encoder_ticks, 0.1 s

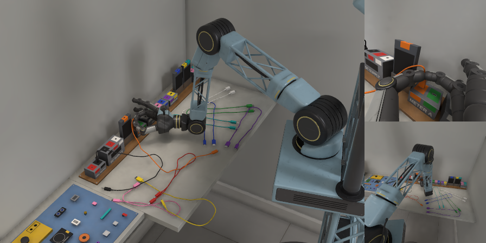R joints 31 70 1 103 -42 -84 83, 831 -236 905, 98 20 -1, 19 -96 18, 0, tips 0 -12 160, 30 95 176, 0 7 162, -30 94 177. Torso joints 592. Base. Camera 117 1434 2290, 22 -76 -61, -96 -27 -2
2401,2846,2059,3225,1568,1091,2996,0,0,-12,160,30,95,176,0,7,162,-30,94,177,592,0,0,2048

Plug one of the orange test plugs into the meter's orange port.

2401,2851,2057,3223,1566,1095,2996,0,0,11,141,30,95,176,0,-27,132,-30,94,177,592,0,0,2048
